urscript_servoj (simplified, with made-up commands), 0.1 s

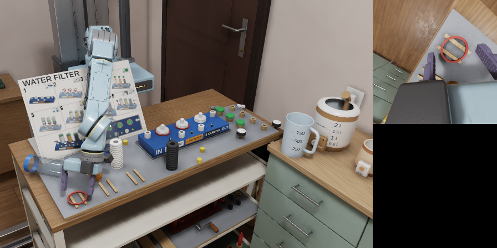R joints 20 70 -12 54 -6 38 11, 738 -350 860, 31 -30 -90, -70 -71 0, 72. Torso joints 567. Base. Camera 1547 -616 1584, -69 52 -51, 58 81 5
servoj([0.3558, 1.2279, -0.2090, 0.9419, -0.1104, 0.6552, 0.1845])
rq_move(0)
set_torso([0.567])
set_base([0.000, 0.000, 0.0000])

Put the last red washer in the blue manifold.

servoj([0.3578, 1.2337, -0.2077, 0.9416, -0.1089, 0.6490, 0.1850])
